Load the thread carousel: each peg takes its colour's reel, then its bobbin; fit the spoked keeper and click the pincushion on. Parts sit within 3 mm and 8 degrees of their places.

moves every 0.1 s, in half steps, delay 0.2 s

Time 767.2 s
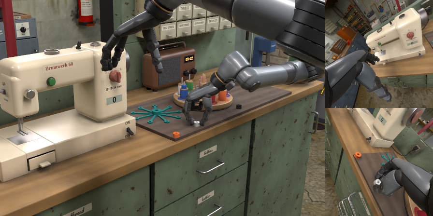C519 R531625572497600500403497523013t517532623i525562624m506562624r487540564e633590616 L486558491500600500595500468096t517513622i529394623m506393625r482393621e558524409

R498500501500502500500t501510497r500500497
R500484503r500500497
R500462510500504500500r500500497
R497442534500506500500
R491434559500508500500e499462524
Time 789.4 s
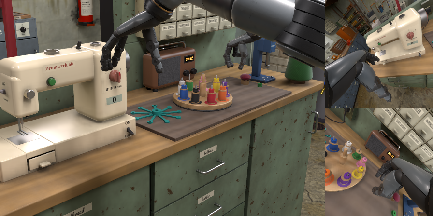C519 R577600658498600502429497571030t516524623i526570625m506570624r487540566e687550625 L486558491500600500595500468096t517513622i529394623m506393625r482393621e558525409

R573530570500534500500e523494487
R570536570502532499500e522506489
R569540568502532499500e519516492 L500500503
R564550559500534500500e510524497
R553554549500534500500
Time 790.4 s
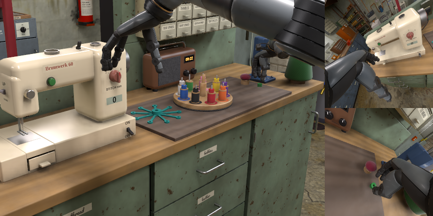C519 R606620686499600502479498598030t516524623i526570625m506570624r487540566e693557622 L486558492500600500595500469096t517513622i529394623m506393625r482393621e558524409

hold
R500504500
R500518497
R502532496498502501500t501503500i500498500m500498500
R502528499t501508500i499492500m500493500
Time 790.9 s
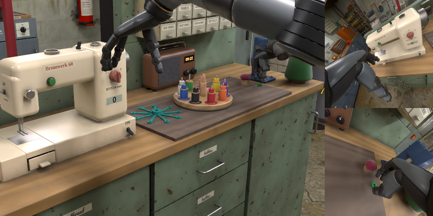C519 R606621686499600502479498598030t516524623i526570625m506570624r487540566e693558621 L486558491500600500595500468096t517513622i529394623m506393625r482393621e558524409

R500516500t500511500i499489500m500489500
R500506500t500503500i500499500m500499500
Ri500498500m500499500
Rt500502499i500497499m500498499
Rt501508498i499494499m500495499r500501498
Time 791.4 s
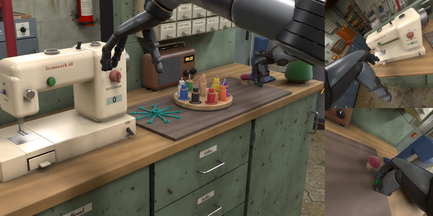C519 R606626686499600502480498598016t517531624i525563625m506564624r487540566e692561621 L486558491500600500595500468096t517513622i529394623m506393625r482393621e558524409

Rt501511497i499494498m500494498r500500497
Rt501509498i500496499m500496499r500500497
Rt501508498r500500497
Rr500500497
R502500499r500500497
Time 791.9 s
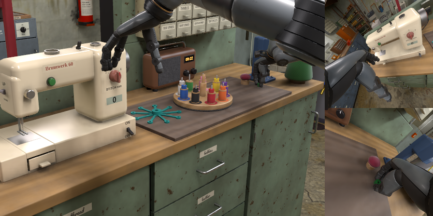C519 R606626686499600502480498598012t517532623i525561624m506561624r487540563e693561621 L486558491500600500595500468096t517513622i529394623m506393625r482393621e558524409

hold
Rr500501497
hold
hold
R499484498500496500500r500501498
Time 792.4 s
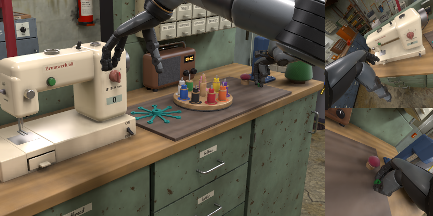C519 R606626686499600502480498598012t517532623i525561625m506561624r487541559e693561621 L486558491500600500595500468096t517513622i529394623m506393625r482393621e558524409

R496462498500492500500
R478440489500488500500e497462505
R458430480500486500500e486462511
R435436471500486500500
R418450463500486500500
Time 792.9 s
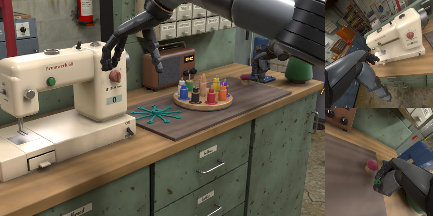C519 R603617684499600502474498596012t517532623i525561625m506561624r487542556e692554622 L486558492500600500595500468096t517513622i529394623m506393625r482393621e558524409

R410460460500486500500
R409470458500486500500
R408476457500486500500t500509497i500495498m500496498r500501500 L500500500
R408478457500486500500t501510497i500494498m500495498
R406480455500484500500t501511497
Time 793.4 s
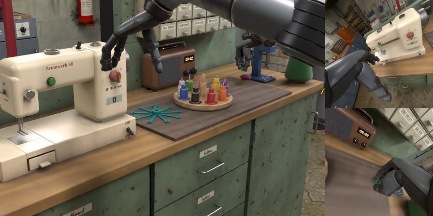C519 R581605674499600502461498592012t517532623i525561625m506561624r487542556e678561628 L486558492500600500595500468096t517513622i529394623m506393625r482393621e558525409

R406484455498484501500t501507498i500496499m500496499
R406488455500486503500
R406490455501486502500
R405494456500486500500
R406498455500486500500
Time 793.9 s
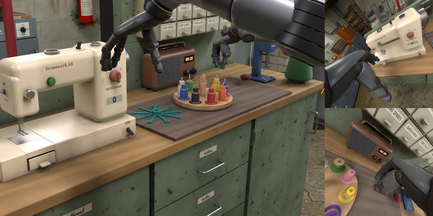C519 R555600662498600502449498586012t517532623i525561624m506561624r486543556e656569630 L486558491500600500595500468096t517513622i529394623m506393625r482393621e558525409

R411502457501486502500
R419508461501484502500t501509498i500495499m500496498
R444512473498488501500
R470514486498492501500t501511497i500494498m500495497
R488510495
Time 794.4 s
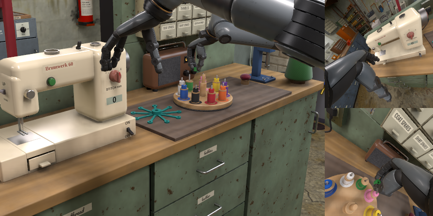C519 R531601650499600502437498578012t517532623i525561625m506561624r486543556e636573626 L486558491500600500595500469096t517513622i529394623m506393625r482393621e558525409

R499504498500498500500m500495498
Rt501508498i500497499m500497499 L501500502
hold
R500500500 L500500500
R497502500i500496499e500492503
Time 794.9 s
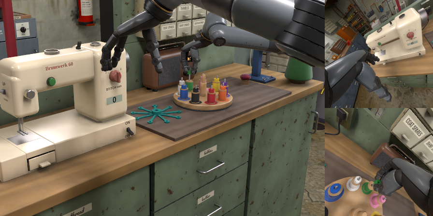C519 R529602649499600501435498576012t517532623i525561624m506561624r486543556e635573626 L486558492500600500595500468096t517513622i529394623m506393625r482393621e558525410

R497504500e500492503
R498506501e502502499
R500510500
R500516500
R500522500
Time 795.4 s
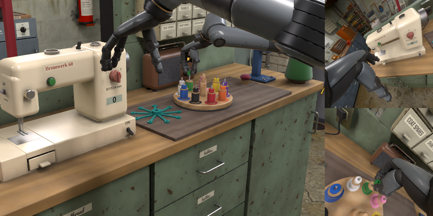C519 R528604649499600501435498576012t517532623i525561625m506561624r486543556e635573626 L486558492500600500595500468096t517513622i529394623m506393625r482393621e558524410

R500524500
R500522500t501506498i500497499m500497499
R500514500t500502500i500499500m500499500
R500508500t500499500i500501500m500501500
Rt500499500i500501500m500501500
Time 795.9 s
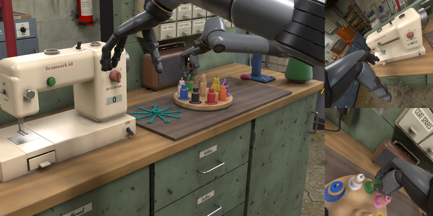C519 R528609649499600501435498576013t517532623i525561625m506561624r486543556e636575625 L486558492500600500595500468096t517513622i529394623m506393625r482393621e558524410

Rt500498500i500502500m500502500
Rt500498500i500503500m500503500 L500500500
Rt500495500i501507500m500506500r500499502
Rt500494500i501507500m500506500r500499505
Rr500499505
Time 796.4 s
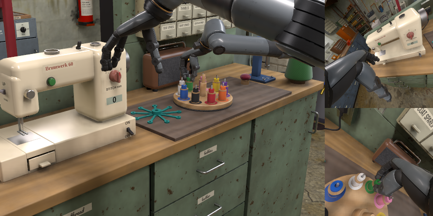C519 R528610649499600501435498576019t516529623i525564625m506564624r486543556e636575625 L486558491500600500595500468096t517513622i529394623m506393625r482393621e558524409

Rr500499505
R500496500500498500500r500499505
R500484500500492500500r500499504
R498466494500486500500t500498500i500502500m500503500r500499503
R484454471500478500500t500492500i501508500m500508500
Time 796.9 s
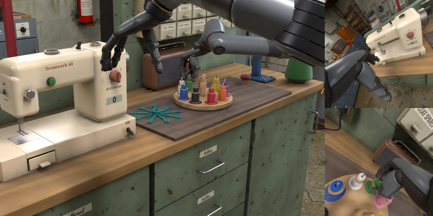C519 R528609649499600501434498575030t516524623i526570625m506570624r487541565e636575626 L486558491500600500595500468096t517513622i529394623m506393625r482393621e558524409

R468452448500474500500i501507500
R455468426500472500500
R449490415500472500500e463496489
R447508409500470500500
R446516412500470500500
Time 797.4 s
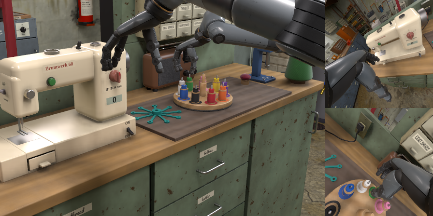C519 R521600636498600501419498559045t516516623i526577625m506577624r487540567e630572625 L486558491500600500595500468096t517513622i529394623m506393625r482393621e558525409

R449524415498472501500
R450530414498472501500
R452536416500470500500
R454542421500470500500
R457550429498472501500
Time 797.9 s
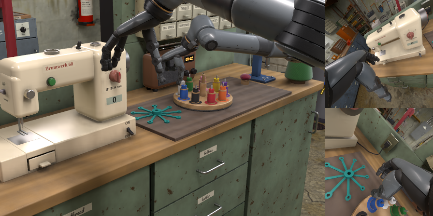C519 R507606613498600500406498535045t516516623i526578625m506578624r487540567e618575618 L486558491500600500595500468096t517513622i529394623m506393625r482393621e558525410

R463550439498472501500e471510474
R477544462500476503500e486506486
R490532485500482503500
R499518496
R502506499500498500500
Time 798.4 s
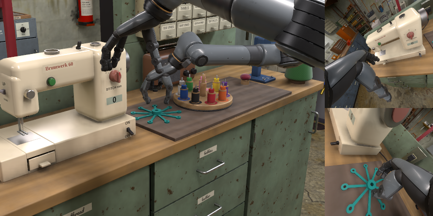C519 R498618597498600500401498510045t516516623i526578625m506578624r487540567e612578612 L486558491500600500595500468096t517513622i529394623m506393625r482393621e558524409

hold
R500498500
R500498500
hold
R500508500
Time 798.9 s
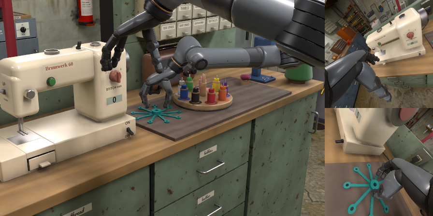C519 R498619597498600500400498508045t516516623i526578625m506578624r487540567e612578612 L486558491500600500595500468096t517513622i529394623m506393625r482393621e558524409

R498524501
R501530502t500506500i499494500m500495500
R501520502t500512500i499489500m500489500
R500508500t500512500i499488500m500489500
Rt500510500i499494500m500490500
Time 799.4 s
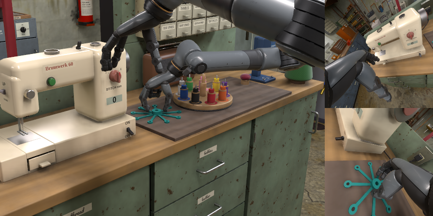C519 R498624597498600500400498508039t516519624i526574625m506575624r487540567e612580611 L486558491500600500595500468096t517513622i529394623m506393625r482393621e558524409

Rt501500500i500498500m500501500
Rt502510497i500494498m500497498r500500499
Rt503520493i499489496m500492496r500500497
Rt503524492i499487496m500489496
Rr500500497
